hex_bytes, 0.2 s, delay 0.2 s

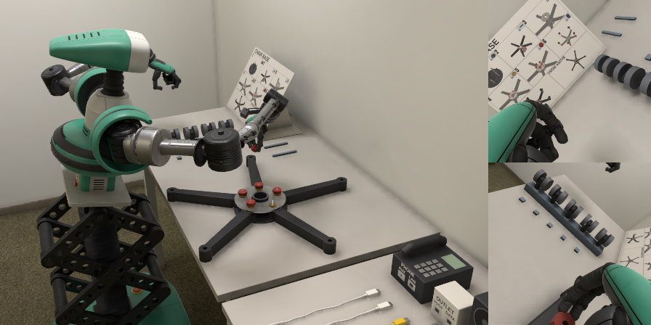R 13 810 1676, -1 100 0, -49 -1 87, 22, tips 15 26 124, 24 62 125, 6 63 125, -10 43 55, -22 42 51. L -337 772 2139, 1 100 1, -99 1 -12, 21, tips 17 -22 107, 17 -72 108, 7 -44 75, -9 -40 66, -22 -39 60. Base. Camera 954, -1 46 89, 100 3 0

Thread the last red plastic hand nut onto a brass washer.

8127C880980180278EEE7800800800800800800800800800800800800800800800800800800800800800C7F800800800800800800800800800800800800800800800800800800
